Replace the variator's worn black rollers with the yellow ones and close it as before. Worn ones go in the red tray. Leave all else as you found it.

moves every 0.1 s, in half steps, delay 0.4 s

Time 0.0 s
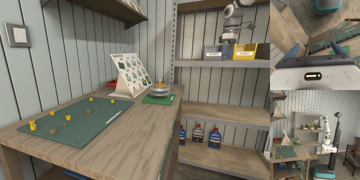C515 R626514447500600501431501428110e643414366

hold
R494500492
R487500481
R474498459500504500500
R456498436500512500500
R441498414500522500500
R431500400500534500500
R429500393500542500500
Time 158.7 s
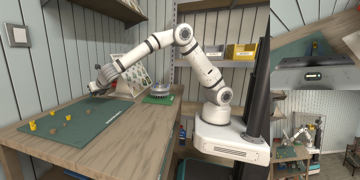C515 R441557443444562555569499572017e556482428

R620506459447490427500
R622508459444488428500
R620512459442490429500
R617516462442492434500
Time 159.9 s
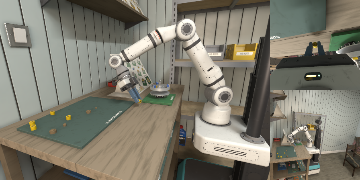C515 R506563421549583473549500587017e562477440

hold
R500502500500500500507
hold
hold
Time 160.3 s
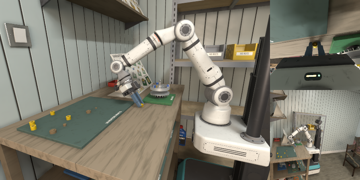C515 R508568421550582472549500587017e561478440

hold
hold
hold
hold
hold
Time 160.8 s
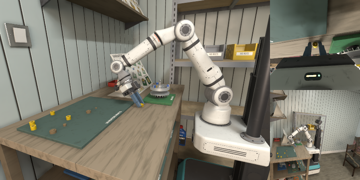C515 R508568421550582472549500587023e561478440

hold
hold
hold
hold
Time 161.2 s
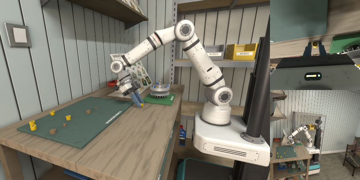C515 R508568421550582472549500587023e561478440

hold
hold
hold
hold
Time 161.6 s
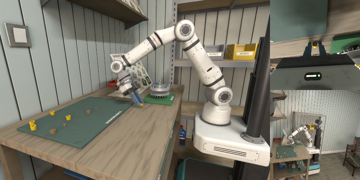C515 R508568421550582472549500587024e561478440

hold
hold
hold
hold
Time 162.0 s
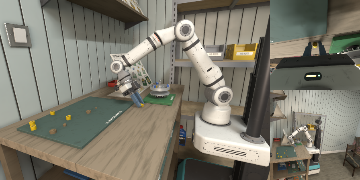C515 R508568421550582472549500587023e561478440

hold
hold
R498492499
R498480499504502501500
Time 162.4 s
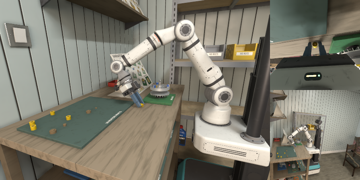C515 R508568421550582472549500587023e561478440

R500476500516518503500
R502482501528538503500
R502486501539554505500
R500488500544564509500
R502488501543570510500
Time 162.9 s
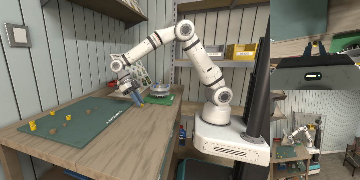C515 R508566421550582472549499587024e562477440

R503490503540574512500
R502494505537576515500
R504496506533576515500
R504500506528574518500
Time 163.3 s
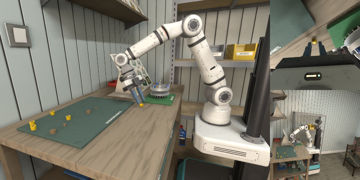C515 R508563421537590479578482560024e571472438

R504504506523570519500
R505506504518558517500
R502506505513546513500
R501506503508532509500
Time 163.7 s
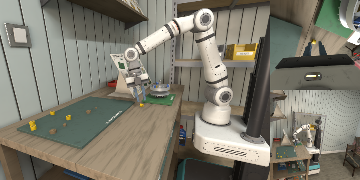C515 R509561422518598489598482504024e582467437

R503504503504520506500
R503504503
hold
hold
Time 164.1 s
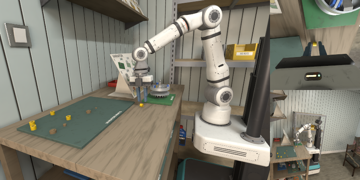C515 R510563423503600498591497460024e590464437

hold
hold
R498510499
R498518499
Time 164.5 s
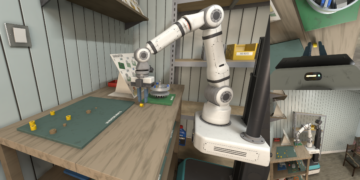C515 R510563423500600500587500452024e592464437

R500518500500498500500
R500512500
R500506500
hold
hold
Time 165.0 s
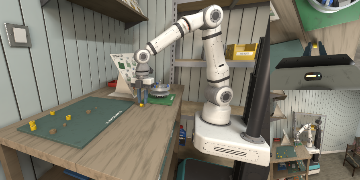C515 R510565423500600500588500452024e590464437

R500498500500500500488
R500500500
hold
hold
hold
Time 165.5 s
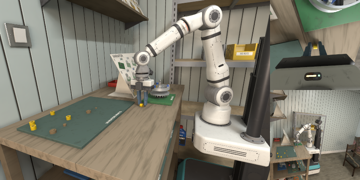C515 R510567423500600500588500452024e590465437

hold
R500488500
R504472501
R513452511507498498500
R526434524517496493500
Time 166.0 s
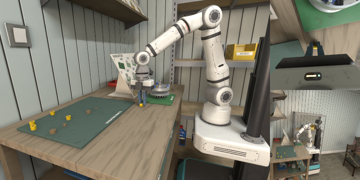C515 R510567423500600500588500452013e590465437

R544422538529492489500
R559420550539488484500
R565424556543486481500
R565432556541488480500
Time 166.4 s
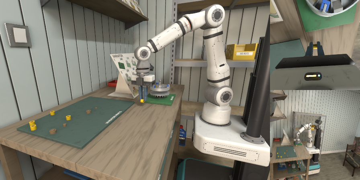C515 R512559425501600504588501453013e593464437

R558448552533490484500
R548468544525494488500
R536494531516496491500
R523514520
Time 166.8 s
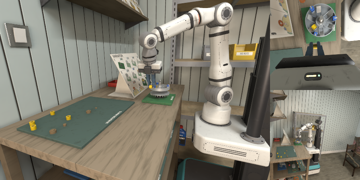C515 R524543436511594531592502461013e603462438

R511522510
R505520504
hold
R500504500
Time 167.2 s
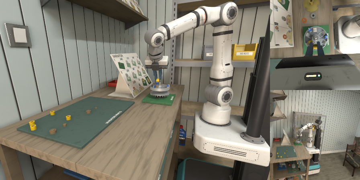C515 R534538444517587546594500466013e609461439

hold
R500500500
hold
hold
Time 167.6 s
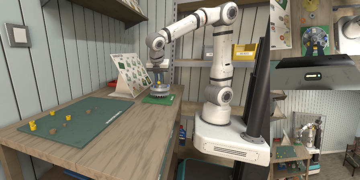C515 R535541445517587546594500465013e609461439

R500512500
R500524500501498498500
R500526500
R500522500502498501500
R500514500
R500510500
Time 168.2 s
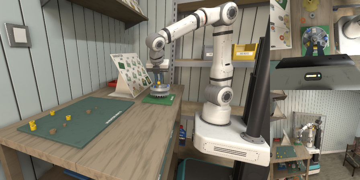C515 R535542445517587546594500465013e609461439

hold
hold
hold
R500500500498500499504
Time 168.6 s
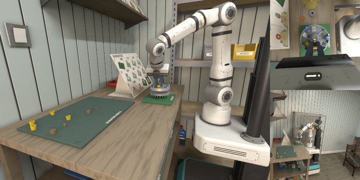C515 R535547445517586548594500467013e607461439

hold
hold
hold
hold
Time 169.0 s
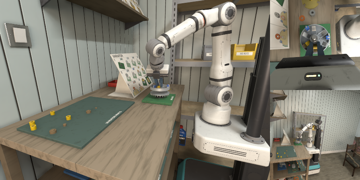C515 R535548445517586547594500467013e607461439

hold
hold
hold
hold
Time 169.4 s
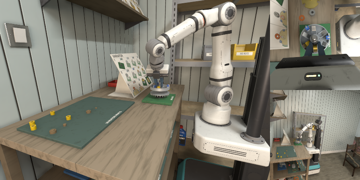C515 R535548445517587547594499467017e607461439

hold
hold
hold
hold
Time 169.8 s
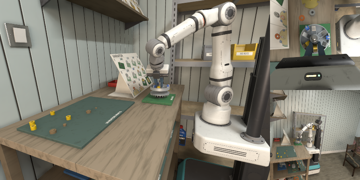C515 R535548445517587547594500467017e607461439

hold
hold
hold
hold
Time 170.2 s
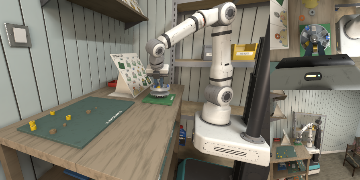C515 R535548445517587547594499467017e607461439

hold
hold
hold
hold
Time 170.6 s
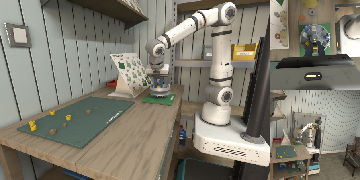C515 R535548445517587547594499467017e607461439

R500488500
R498476499
R491466495
R477466486500496500512
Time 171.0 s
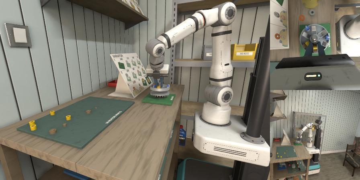C515 R535548445517587547594499467017e607461439

R451472471496490501500
R428484458491480501500
R408496447487464502500
R400502440484450503500
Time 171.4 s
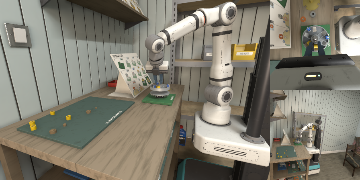C515 R533542444517587547594500467017e608461439

R395508437484440505500
R395512437485432507500
R394514438488430511500
R394514438491430514500
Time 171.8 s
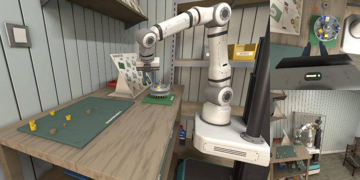C515 R517539434507590543599499487029e599462436

R393516436495430515500
R395516437499430516500
R395514437504430518500
R394514438509430522500
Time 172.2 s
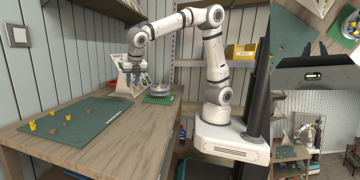C515 R494542421483593531593505535029e590465432

R394514438512432525500
R394516438516434527500
R395518437520438528500
R397522437520444528500
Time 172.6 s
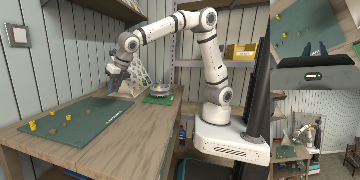C515 R471545407460590518563513577029e580469428

R406526442517458525500
R416530450513472519500
R435536461507482511500
R458538475504492506500
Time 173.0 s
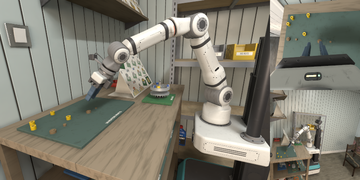C515 R448548394438579505518508598029e569475423

R480532489
R495524496
hold
hold
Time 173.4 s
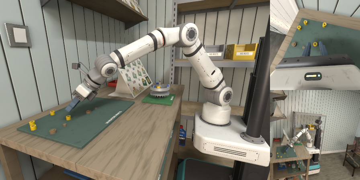C515 R432556384430572499499500600029e556485417

R500500500
hold
hold
hold
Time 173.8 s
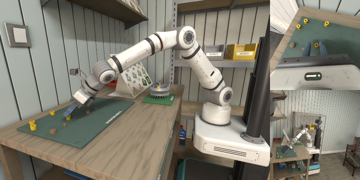C515 R430560383429571499499500600029e553488416

R498502506
R497508509
R497518508
R500524500
R501522498
R500514500
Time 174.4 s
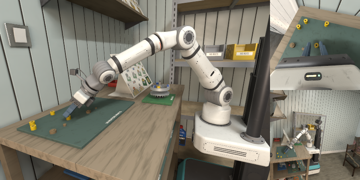C515 R430560384429571499499500600029e553488416

R500506500
hold
hold
R500504500500500500485
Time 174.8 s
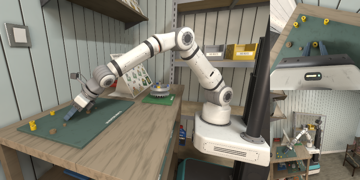C515 R430564384429571499499500600029e552489416

hold
hold
hold
hold
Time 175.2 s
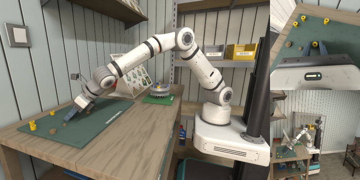C515 R430565384429571499499500600029e551489416

hold
R501494498
R501484498
R504470501498498499500
R513464506497500497500
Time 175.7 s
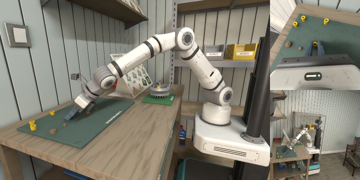C515 R430565385429570500499500600017e552489416

R537466517495502490500
R561472527491504478500
R580480538484508461500
R593490542477512444500
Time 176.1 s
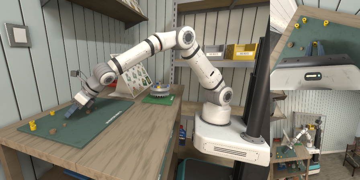C515 R430561385429571499498500600017e553488416

R602498541473514430500
R606502543473516425500
R608504543476516422500
R609504546478516421500
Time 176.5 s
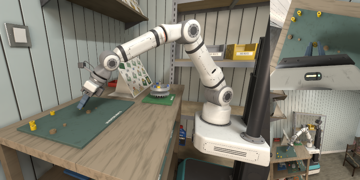C515 R444555391446584494504509599017e560481421

R607506545484518418500
R607508547487518420500
R605514546490514423500
R601518545493512428500
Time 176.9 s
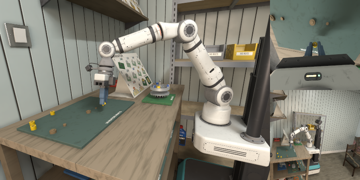C515 R467556400496598480524520595017e559480429

R587524536495508446500
R568528530497504465500
R544530519500502481500
R522532510
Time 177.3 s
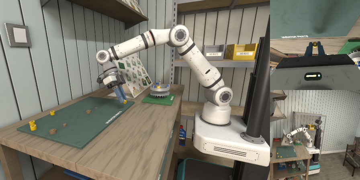C515 R487558409540587470543512590017e553484435

R509526505
R503518503
hold
R500504500
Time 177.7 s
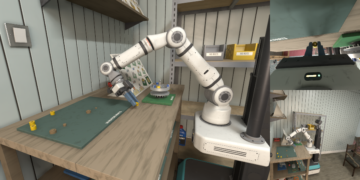C515 R502565415562571465549501587017e551486439

hold
hold
R500502500500500500507
hold
hold
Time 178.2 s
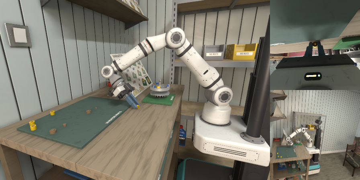C515 R503568415562571466548500588017e550486439

hold
hold
hold
hold
hold
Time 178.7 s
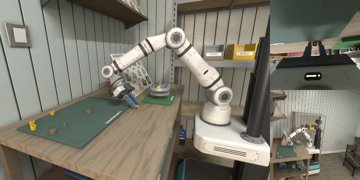C515 R503568416562571466548500588023e550486439

hold
hold
hold
hold
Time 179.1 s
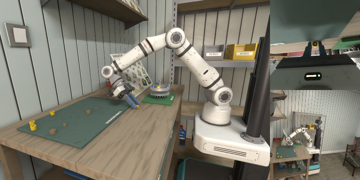C515 R503568416562571466548500588023e550486439

hold
hold
hold
hold
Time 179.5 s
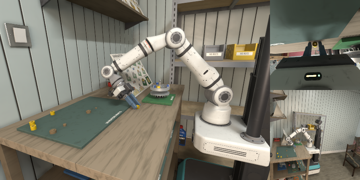C515 R503568416562571466548500588023e550486439

hold
hold
hold
R499490497500502500500
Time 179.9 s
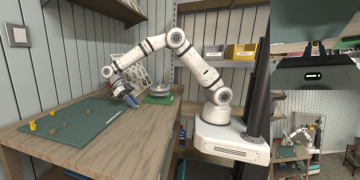C515 R503568416562571466548500588023e550486439

R499480497504504499500
R500480500520518503500
R502486501536534506500
R502490501548548508500
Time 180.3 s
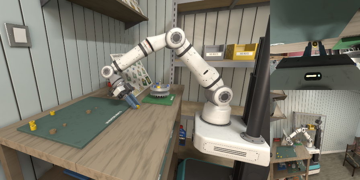C515 R503567416562571466548500588024e550486439

R502492501556558511500
R502494501554564514500
R503494503551570517500
R502496505547572518500
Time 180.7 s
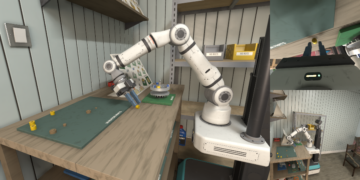C515 R503564416554578469563486576024e555482438

R502498505542574521500
R502500505535572522500
R504500506530570523500
R502500505523560520500
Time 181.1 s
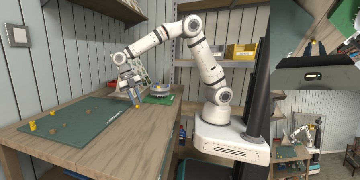C515 R504563416532593481593474527024e568474436

R502500505515546518500
R503502503508532513500
R503502503506520508500
hold
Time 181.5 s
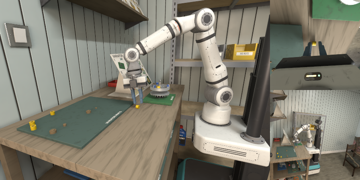C515 R504563417509599495595489471024e581468435

hold
R500500500500500500500
hold
hold
